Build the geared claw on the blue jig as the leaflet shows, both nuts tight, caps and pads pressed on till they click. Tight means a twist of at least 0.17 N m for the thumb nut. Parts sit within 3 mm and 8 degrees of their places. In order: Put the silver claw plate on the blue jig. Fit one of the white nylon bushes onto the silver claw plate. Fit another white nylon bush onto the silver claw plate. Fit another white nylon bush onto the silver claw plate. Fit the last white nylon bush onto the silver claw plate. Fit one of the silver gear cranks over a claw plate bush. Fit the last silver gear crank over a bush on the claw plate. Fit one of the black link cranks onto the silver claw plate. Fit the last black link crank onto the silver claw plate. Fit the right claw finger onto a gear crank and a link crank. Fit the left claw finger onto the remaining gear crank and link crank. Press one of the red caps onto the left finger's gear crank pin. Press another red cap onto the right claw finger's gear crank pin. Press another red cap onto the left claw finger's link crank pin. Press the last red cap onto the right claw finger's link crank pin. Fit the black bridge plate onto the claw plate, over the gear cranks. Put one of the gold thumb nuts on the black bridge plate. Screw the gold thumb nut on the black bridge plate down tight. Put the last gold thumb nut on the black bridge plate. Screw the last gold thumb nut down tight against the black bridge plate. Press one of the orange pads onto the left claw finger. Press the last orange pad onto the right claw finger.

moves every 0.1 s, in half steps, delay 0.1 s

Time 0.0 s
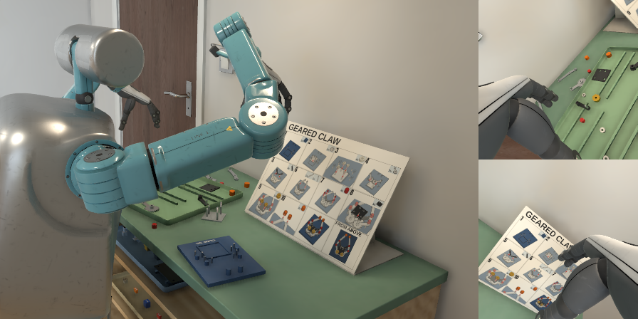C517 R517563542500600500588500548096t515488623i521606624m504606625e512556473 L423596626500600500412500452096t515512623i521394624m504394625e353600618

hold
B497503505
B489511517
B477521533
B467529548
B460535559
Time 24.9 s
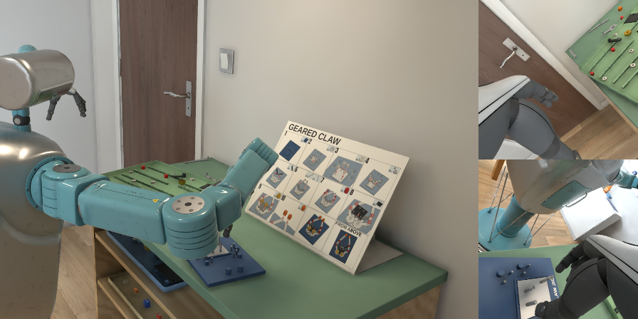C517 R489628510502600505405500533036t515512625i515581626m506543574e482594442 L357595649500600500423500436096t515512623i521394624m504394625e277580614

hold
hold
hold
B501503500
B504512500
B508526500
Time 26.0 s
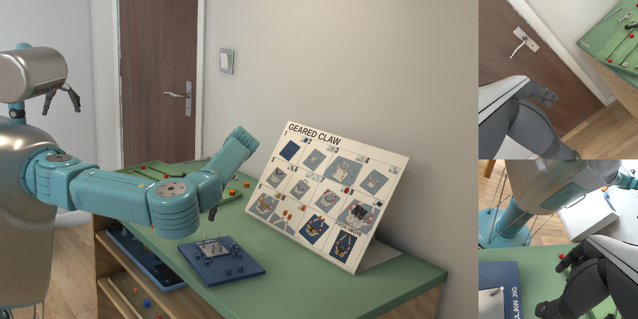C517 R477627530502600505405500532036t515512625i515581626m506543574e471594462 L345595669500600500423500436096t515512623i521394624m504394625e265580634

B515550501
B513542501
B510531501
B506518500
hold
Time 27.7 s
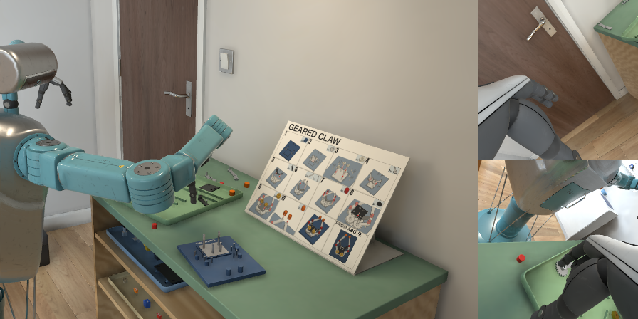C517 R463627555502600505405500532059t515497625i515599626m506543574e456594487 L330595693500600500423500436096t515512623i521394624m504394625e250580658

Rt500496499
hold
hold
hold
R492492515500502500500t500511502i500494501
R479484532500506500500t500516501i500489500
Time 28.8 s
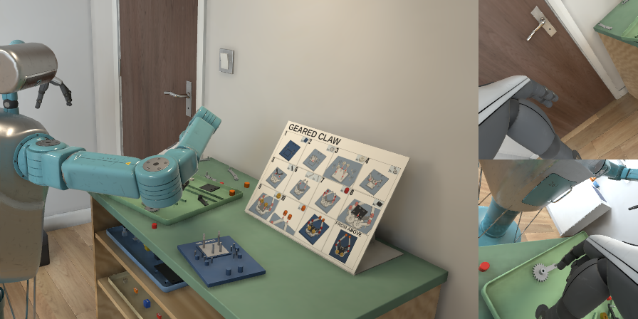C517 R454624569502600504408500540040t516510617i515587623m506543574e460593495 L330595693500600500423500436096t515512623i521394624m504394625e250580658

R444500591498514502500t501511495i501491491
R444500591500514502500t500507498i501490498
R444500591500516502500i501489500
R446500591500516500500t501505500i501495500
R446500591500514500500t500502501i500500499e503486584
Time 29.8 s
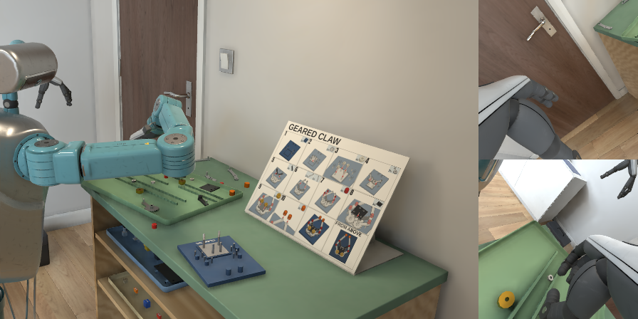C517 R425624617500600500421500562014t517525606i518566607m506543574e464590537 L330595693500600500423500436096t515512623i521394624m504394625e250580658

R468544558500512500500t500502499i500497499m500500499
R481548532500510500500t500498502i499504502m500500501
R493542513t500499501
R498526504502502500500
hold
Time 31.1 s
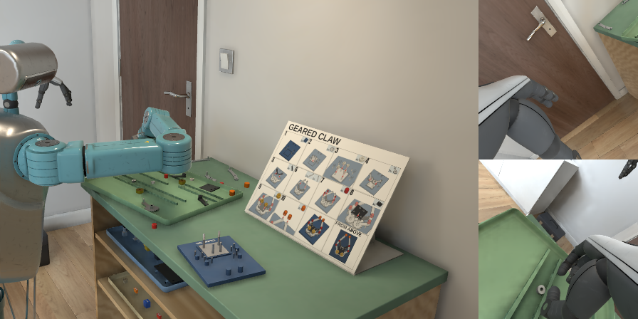C517 R418636629500600500428500569011t517528606i517566608m506543574e461593548 L330595693500600500423500436096t515512623i521394624m504394625e250580658

R498516502
R498532502500502500500
R498542500
R500540500
R500534500
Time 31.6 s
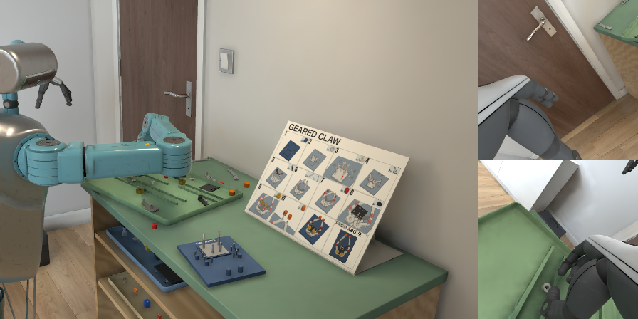C517 R417641629500600500428500570011t517528606i517566608m506543574e461596548 L330595693500600500423500436096t515512623i521394624m504394625e250580658

R500526500
R500514500
hold
hold
hold
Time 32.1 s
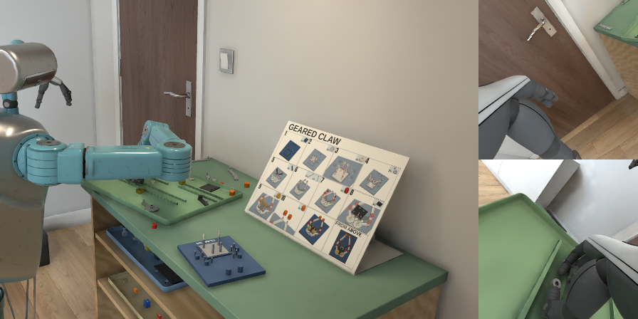C517 R417646629500600501428499569011t517528606i517565608m506543574e461599548 L330595693500600500423500436096t515512623i521394624m504394625e250580658

R502502500
hold
R502500500
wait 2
Rt500503500i500497500
Rt500505500i500495500
hold
Ri501495500
Ri501495500
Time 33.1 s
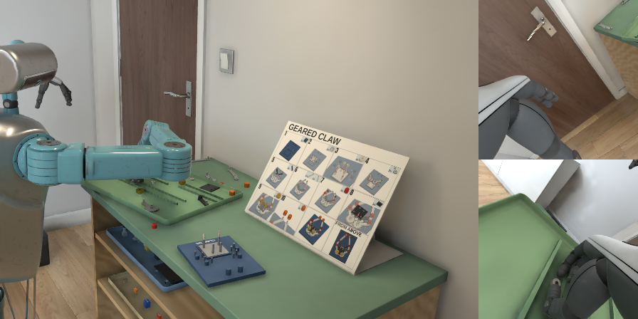C517 R417646629500600500428500569006t517532606i518563608m506543574e461599548 L330595693500600500423500436096t515512623i521394624m504394625e250580658

Rt500501500i501495500
R500500500t500502500i500495500
Rt500499499i500499499e500492502
Rt500501498i500498498m500500497
Ri500499498
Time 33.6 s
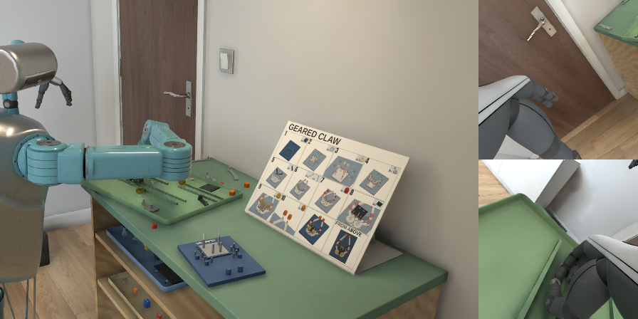C517 R417646629500600500428500570003t517533607i518558609m506543574e461598548 L330595693500600500423500436096t515512623i521394624m504394625e250580658

Ri500498499m500500497
Rm500500497
Rt500501500m500500497
hold
hold
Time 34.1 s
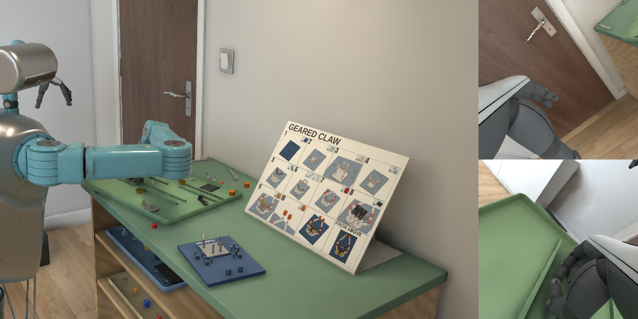C517 R417646629500600500428500570002t517533606i518558608m507544569e461598548 L330595693500600500423500436096t515512623i521394624m504394625e250580658

R500486502
R500470500
R500452500
R498442500
R500442500
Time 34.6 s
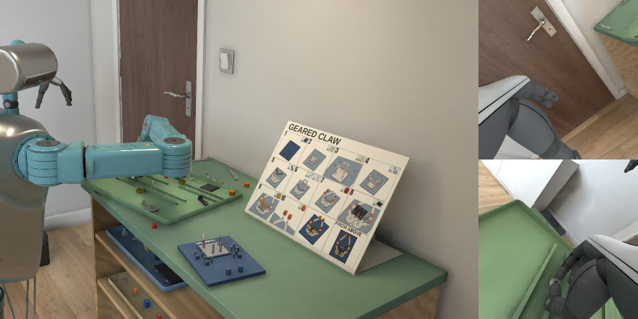C517 R417640629500600500428500570002t517534606i518558608m507544569e461595548 L330595693500600500423500436096t515512623i521394624m504394625e250580658

R500452500
R500472500
hold
hold
hold
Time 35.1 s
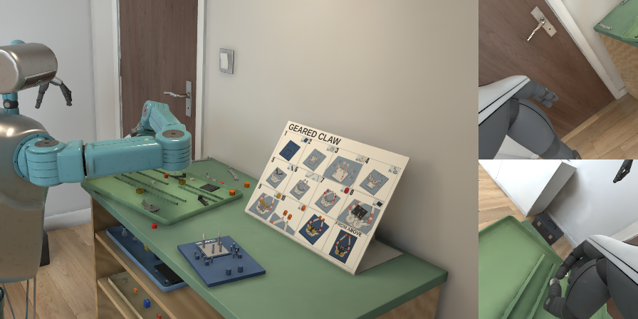C517 R417630629500600500428500570002t517534606i518558608m507544569e461591548 L330595693500600500423500436096t515512623i521394624m504394625e250580658

R510492485500506500500e506486479
R524482465500514500500
R540482441500524500500
R550490424500528500500
R559494413500532500500
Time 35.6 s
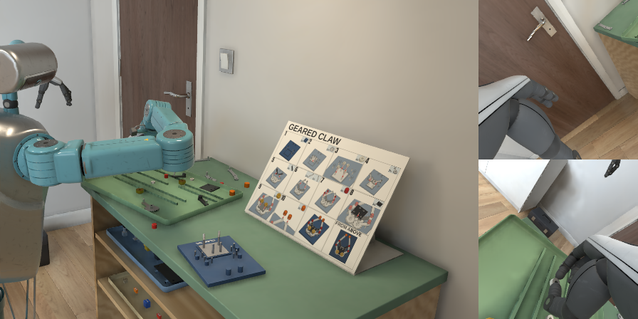C517 R423627621500600500437500578002t517534606i518558608m507544569e463589539 L330595693500600500423500436096t515512623i521394624m504394625e250580658

R562496407500534500500t500502499i500497499m500500499
R564498404498536500500e496500374
R564500404498536500500t501503499i501496499m500501498
R562500405498534500500i501496498m500501498
R562500405498534500500t501504498m500501498
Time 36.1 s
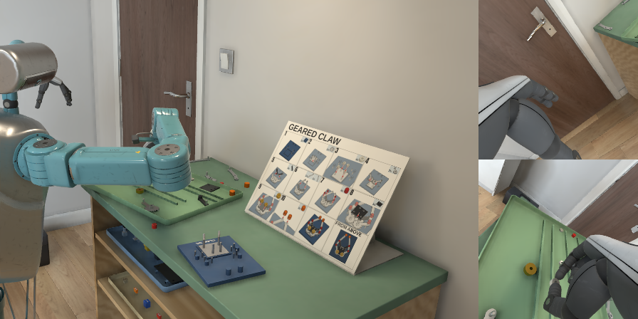C517 R438627599500600501462500592002t517534606i518558608m507544567e464589508 L330595693500600500423500436096t515512623i521394624m504394625e250580658

R564500404500536500500t500504498m500500498
R564500404500536500500
R564500404498534500500t500503498
R564500406498534500500
R564500406498536500500i500497499m500500501
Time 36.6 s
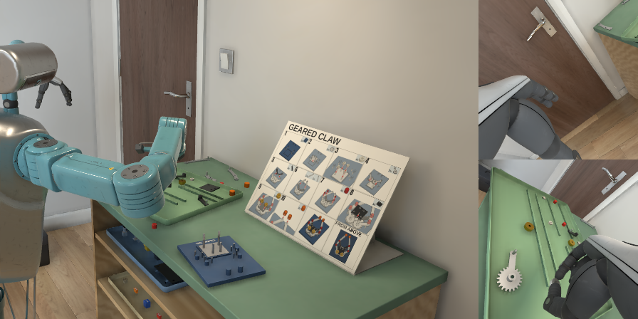C517 R456627571500600501496499600002t518533607i519557608m507544565e452593479 L330595693500600500423500436096t515512623i521394624m504394625e250580658

R562500405498536500500t500502499m500500502e440516432
R564500404500534500500e442520444
R564500404500534500500m500500502
R564500404498536500500
R562502405498536500500
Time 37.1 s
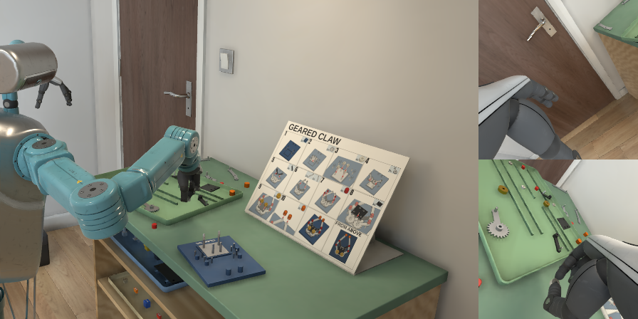C517 R471627548500600501525499597002t518534607i518557609m507544567e436597463 L330595693500600500423500436096t515512623i521394624m504394625e250580658

R564502406498536498500
R562504407498536498500e466508480
R559508413500532498500e472510485
R550514424500528500500e477504489
R534524448498520500500e481502490
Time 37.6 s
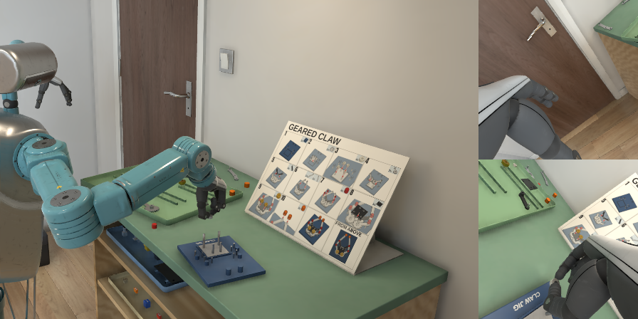C517 R489628522500600501556499583002t518534607i518557609m507544567e426599456 L330595693500600500423500436096t515512623i521394624m504394625e250580658

R519530472498512500500e487504493
R507520489500506498500
hold
R500500502
hold
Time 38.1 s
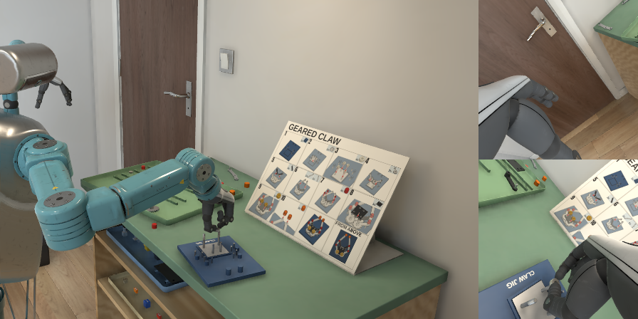C517 R492633516500600500562500578002t518534607i518557609m507544567e423599454 L330595693500600500423500436096t515512623i521394624m504394625e250581658

hold
R506498499
R510496501
R508498501
hold
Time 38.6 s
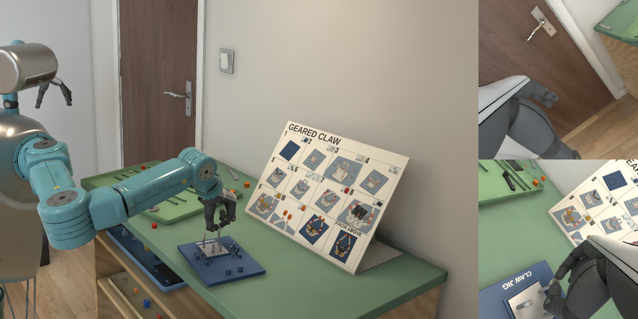C517 R494632517500600500562500578002t518534607i518557609m507544567e424599455 L330595693500600500423500436096t515512623i521394624m504394625e250581658

hold
R500502500
R500504500
R500508500
R500512500
hold
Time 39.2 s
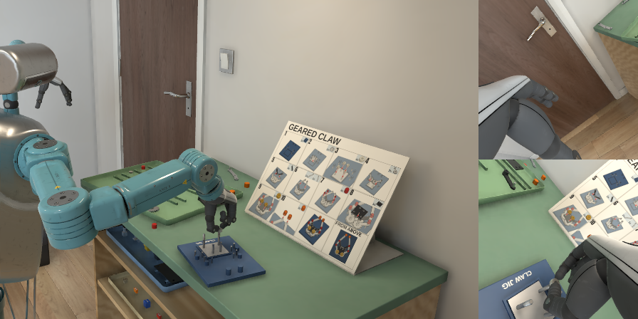C517 R494633517500600500562500578002t518534607i518557609m507544567e424599455 L330595693500600500423500436096t515512623i521394624m504394625e250581658

R500506500
hold
hold
hold
R500510500
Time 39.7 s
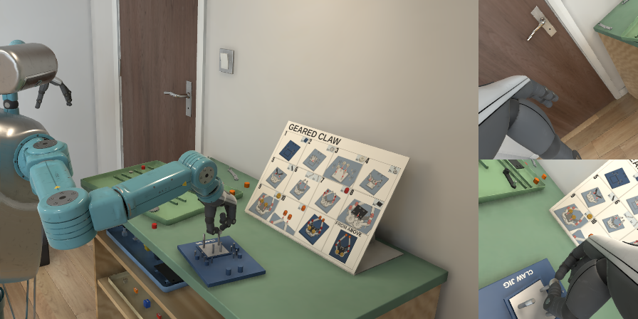C517 R494634516500600500562500578002t518533607i518557609m507544567e424599455 L330595693500600500423500436096t515512623i521394624m504394625e250581658

R500522500
R500530500
R500530500
R500528500
R500524500
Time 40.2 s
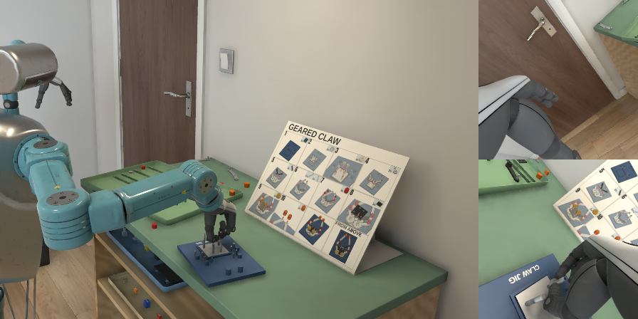C517 R494640516500600500562500578002t518533607i518557609m507544567e423599455 L330595693500600500423500436096t515512623i521394624m504394625e250581658

R500514500
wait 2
Rt499501499i500498499
R500502500t500500501i500499500
Rt500499500i500501500
R500500500t500498500i500502500
Rt500497500i500503500
Rt500497500i499504500
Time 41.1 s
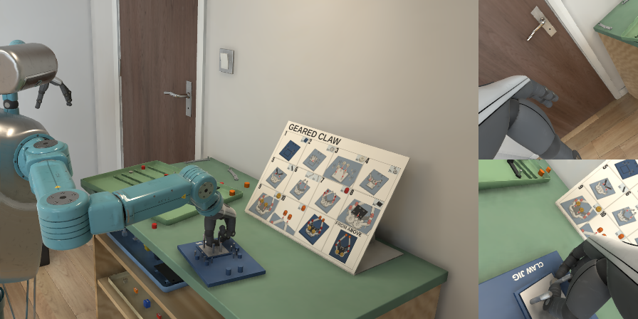C517 R494642516500600500562500578003t517533607i518558608m507544567e422599454 L330595693500600500423500436096t515512623i521394624m504394625e250581658

Ri499505500m500499503
Rt500500499m500499505
R500488500t500501500m500500505
R500466500i500500499m500500504
R497448512500498500500e511500505
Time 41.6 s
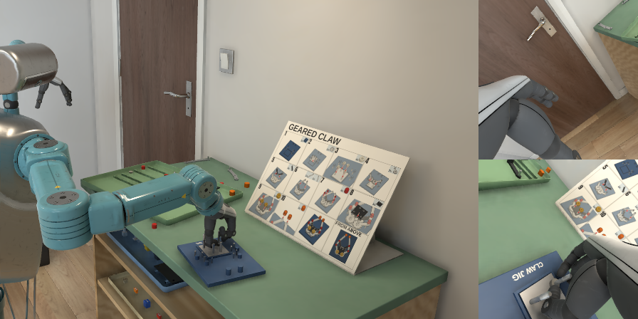C517 R494642516500600500562500578009t518530606i517564609m507543572e423599454 L330595693500600500423500436096t515512623i521394624m504394625e250581658

R494440533500492500500e526500513
R487450562500482500500
R480472589500476502500
R475490605500474502500
R474496612500472500500
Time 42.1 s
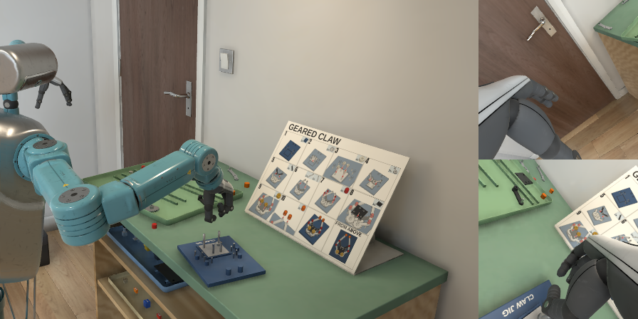C517 R491630528500600500553500584008t518531607i518564608m507543574e430598458 L330595693500600500423500436096t515512623i521394624m504394625e250581658

R474498614500472500500
R474500614500472500500
R474500612500472500500
R474500612502472500500
R474500612502472500500
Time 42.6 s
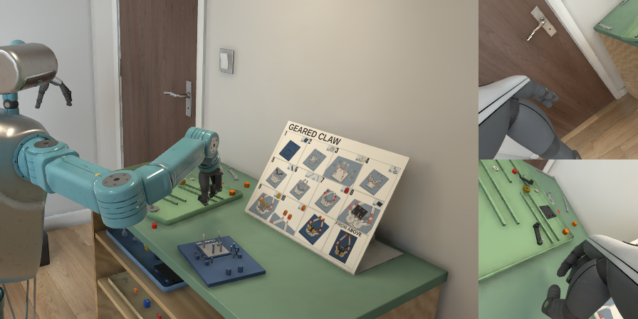C517 R484629558500600499531501595008t518531607i518564608m507543574e446595472 L330595693500600500423500436096t515512623i521394624m504394625e250580658

R474500612500472500500
R474500612500472500500e550486591
R474500612502472500500e543484594
R474498612502472500500e535484595
R474502612500472500500
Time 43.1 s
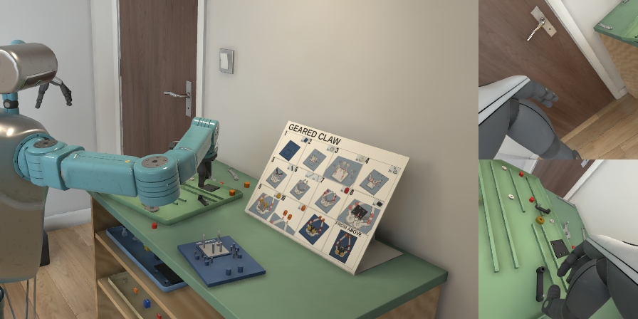C517 R477629587500600500505500600008t518531607i518564608m507543574e460592495 L330595693500600500423500436096t515512623i521394624m504394625e250580658

R474500612500472500500
R474500612502472500500
R474502612502472500500
R474504612502474498500
R474508608502474498500
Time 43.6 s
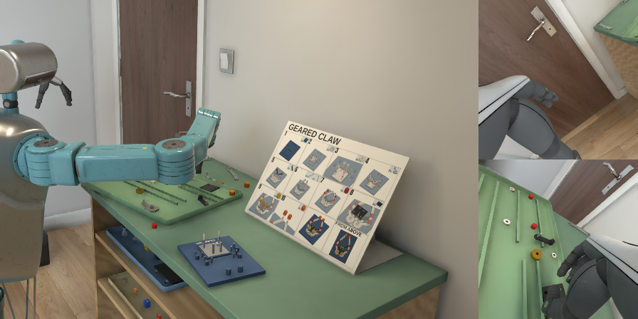C517 R471629616499600499480500598008t518531607i518564608m507543574e465590524 L330595693500600500423500436096t515512623i521394624m504394625e250580658

R477514597502476500500
R482520574502480500500e479506585
R491530545500486498500e484508552
R496526523e491510525
Re497506506
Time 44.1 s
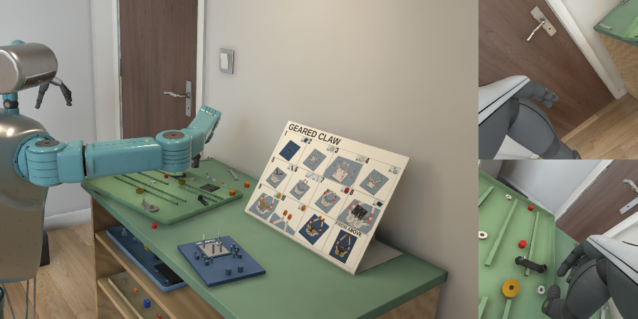C517 R465634638500600499461500592008t518531607i518564608m507543574e461592549 L330595693500600500423500436096t515512623i521394624m504394625e250581658

R500502500502500500500
hold
hold
R502516502t500498500i500502500
R502532502
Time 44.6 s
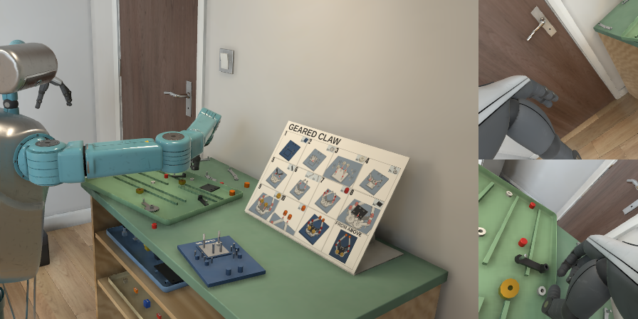C517 R465635639500600500460500592008t518531607i518564608m507543574e460593550 L330595693500600500423500436096t515512623i521394624m504394625e250580658

R502542502t500498500
R500542500
R500536500
R500526500
R502522498
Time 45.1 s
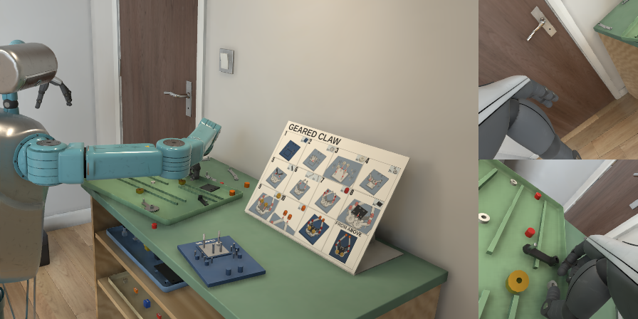C517 R465644640500600501460499592010t517529607i518565607m507543574e460598550 L330595693500600500423500436096t515512623i521394624m504394625e250580658

hold
Ri499501501
hold
Rm499500500
Rt500503500i500497500
Rt500505500i500495500
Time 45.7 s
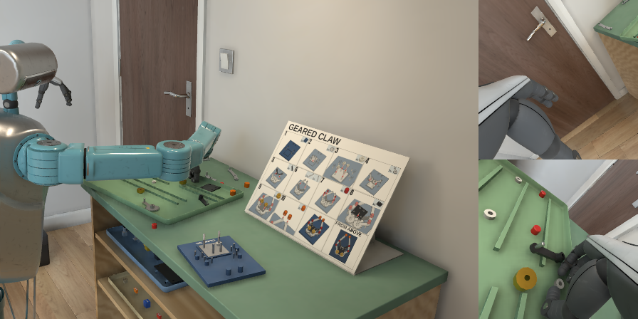C517 R465646639500600500460500592011t518529607i518565608m506543574e460599550 L330595693500600500423500436096t515512623i521394624m504394625e250580658

R502500502
Ri501495500
Ri501495500
Rt500501500i501495500
Ri500497500
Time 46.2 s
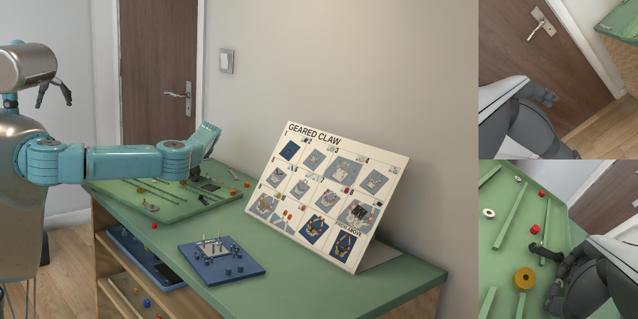C517 R466646640500600500460500592002t517533607i519559608m506543574e460599550 L330595693500600500423500436096t515512623i521394624m504394625e250580658

Rt500500499i500498499
Rt500502498i500497498m501500497
hold
Rt501504498i501496498m500500497
Rm500500497
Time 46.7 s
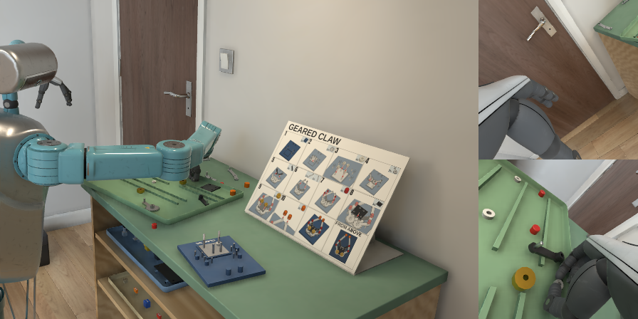C517 R466646640500600500460500592002t517533606i518558608m507543571e460599550 L330595693500600500423500436096t515512623i521394624m504394625e250580658

Rm500500497
Rm500500497
hold
Rm500500497
R500492500
R500478500
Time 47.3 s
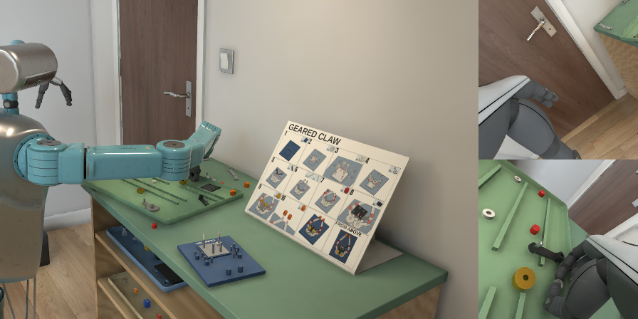C517 R466646640500600500460500592002t518534606i519558608m506543567e460599550 L330595693500600500423500436096t515512623i521394624m504394625e250580658

R500460500m500501498
R500446500e500468502
R500440500
R500446500
R498464500
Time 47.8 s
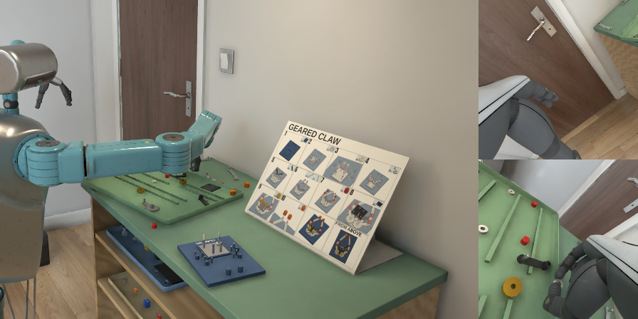C517 R466637640500600500460500592003t518534606i519558608m506544564e460593550 L330595693500600500423500436096t515512623i521394624m504394625e250581658

R498484500
hold
hold
B499499500
B494494498
B486485496
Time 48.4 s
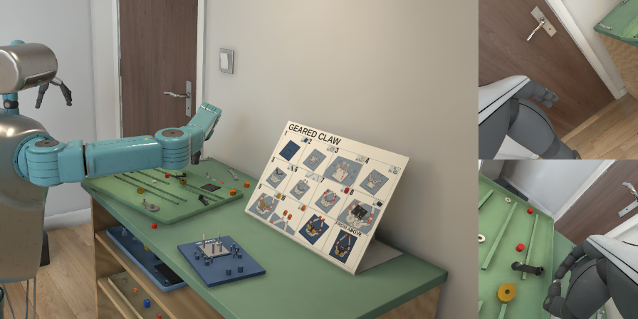C517 R466631639500600500460500592003t518534606i519558608m506544564e460591550 L330595693500600500423500436096t515512623i521394624m504394625e250581658

R502498496 B476476494
B468468491
B462462489
B458458488
B456456488
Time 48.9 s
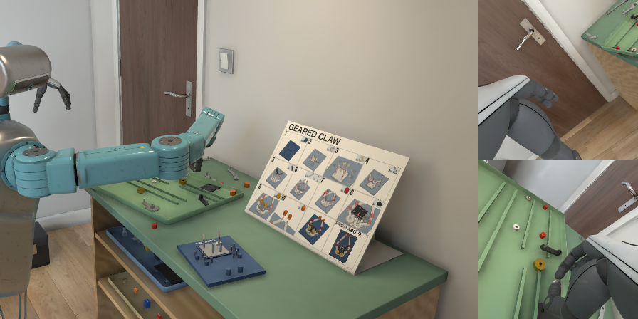C517 R469631616500600500463500593003t518534606i519558608m506544564e461591527 L335595674500600500422500438096t515512623i521394624m504394625e255580640

B457456488
B460459489
B465465490
B471472492
B480480495
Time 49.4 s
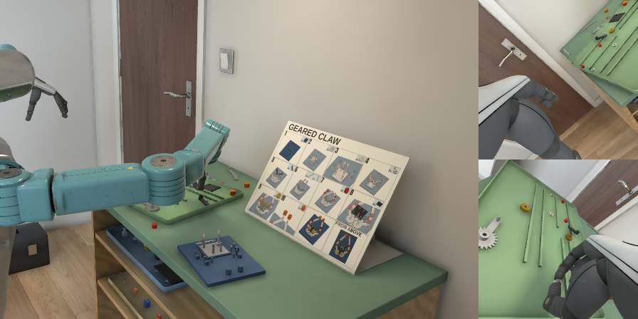C517 R475631577500600500467500594003t518534606i519558608m506544564e463591489 L343595640500600500419500441096t515512623i521394624m504394625e261580611

B490490497
B498495499
B502490499
B504479497
Rt499503499i500495497 B504467495
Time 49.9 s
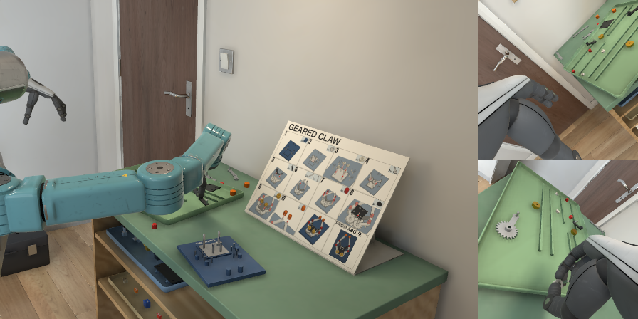C517 R476631568500600500468500595003t518534606i519558608m506544564e464591479 L345595632500600500418500442096t515512623i521394624m504394625e264581603

B505456494
B507448493
B508442492
B508437491
B508435491
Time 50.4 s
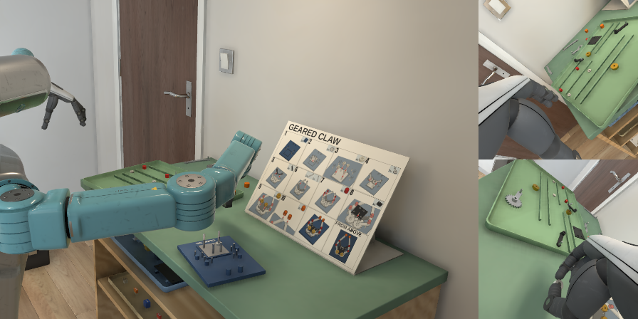C517 R498631548500600500470500595003t517533607i518558608m506544564e483591460 L369595616500600500417500444096t515512623i521394624m504394625e286581589

B509435491
B509438492
B508442492
B507448493
B506456494
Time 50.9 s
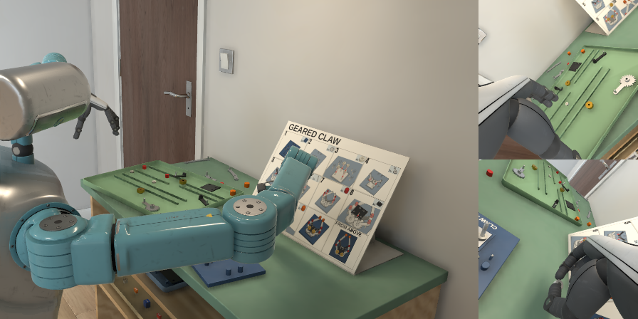C517 R527631520500600500473500596003t517533607i518558608m506544564e509591433 L400595592500600500415500447096t515512623i521394624m504394625e316581568

B505466495
B503476496
B502487498
hold
hold
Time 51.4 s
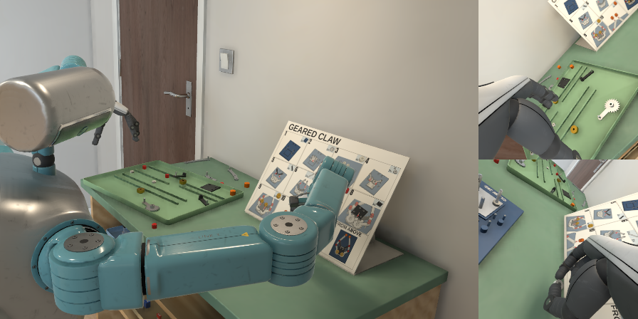C517 R541631506500600500475500597003t517533607i518558608m506544564e522591419 L416595580500600500414500449096t515512623i521394624m504394625e331580558

hold
hold
hold
hold
R482492501
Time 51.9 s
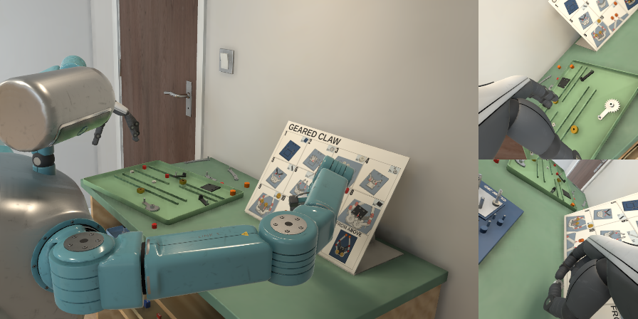C517 R541631507500600500475500597003t517533607i518558608m506544564e522591420 L415595581500600500414500449096t515512623i521394624m504394625e331581558

R462484504499498502500
R439482506499496502500
R420488509499494502500
R405494509499494504500
R397496509499494504500e500490494
